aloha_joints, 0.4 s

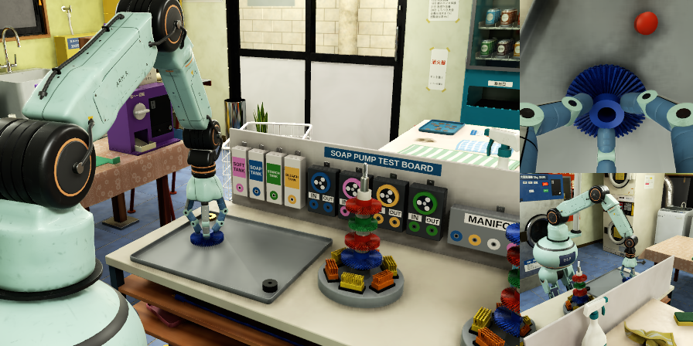R joints -16 51 89 -3 33 100, 512 158 781, -1 0 -100, 15 -99 -1, 30, tips 0 -23 146, 21 12 146, -20 12 147. Torso joints 290. Base. Camera -434 -653 1359, 78 53 -33, 56 -83 -2
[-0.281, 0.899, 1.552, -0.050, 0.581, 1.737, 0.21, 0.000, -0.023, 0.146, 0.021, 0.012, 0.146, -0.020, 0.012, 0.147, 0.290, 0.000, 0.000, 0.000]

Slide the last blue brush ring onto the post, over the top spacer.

[-0.282, 0.862, 1.566, -0.048, 0.604, 1.736, 0.10, 0.000, -0.018, 0.144, 0.014, 0.008, 0.143, -0.014, 0.008, 0.143, 0.290, 0.000, 0.000, 0.000]
